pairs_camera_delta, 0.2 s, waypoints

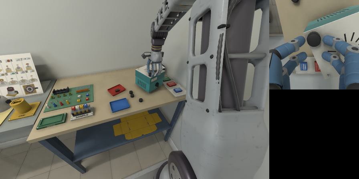R 126 -114 669, 0 78 62, -34 -59 73, 33, tips 19 -24 147, 18 25 147, -18 23 147, -18 -23 146. Base. Head -19 39. Camera 503, 0 -78 -63

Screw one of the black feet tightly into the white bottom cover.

position x=-6 y=-5 z=+6 rotation rx=+0.0 ry=-23.0 rz=-18.5 grip=-1 thumb thumb_x=+0 thumb_y=+0 thumb_z=+0 index index_x=+0 index_y=+0 index_z=+0 middle middle_x=+0 middle_y=+0 middle_z=+0 ring ring_x=+0 ring_y=+0 ring_z=+0
